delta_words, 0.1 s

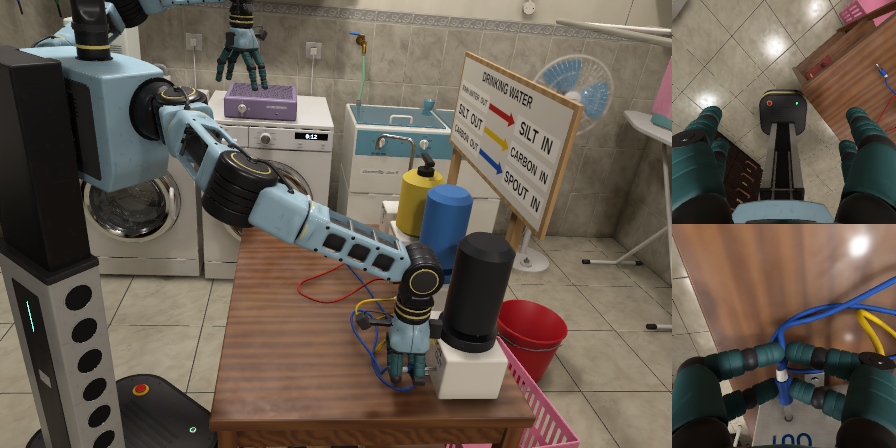R 167 629 677, 1 100 1, 2 -1 100, 0, tips 19 -7 107, 19 8 108, -19 11 107, -19 -12 107. L -230 279 1367, 0 100 0, 82 0 -58, 112, tips 19 66 131, 19 -66 131, -19 -66 131, -19 66 131. Base. Camera 652, 4 45 89, 100 -8 0

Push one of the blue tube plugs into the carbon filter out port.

R right 15 up 1 away 1 tipaway 0t500511490i500482483m500483486r500518485 L left 1 B500500500
